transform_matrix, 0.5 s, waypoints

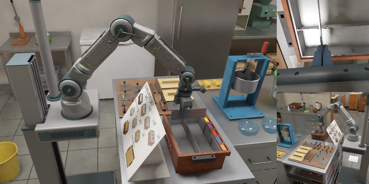R 588 -132 167, 1 0 -100, 0 -100 0, 2. Base. Camera 228 -1004 859, 13 84 -52, 99 -15 1
matrix: 1.000 0.005 0.009 0.588 0.005 -1.000 -0.002 -0.132 0.009 0.002 -1.000 0.167; gripper: 0.002
base: 0.000 0.000 0.000

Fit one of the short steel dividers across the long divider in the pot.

matrix: 1.000 -0.014 0.009 0.589 -0.014 -1.000 -0.002 -0.149 0.009 0.002 -1.000 0.147; gripper: 0.000
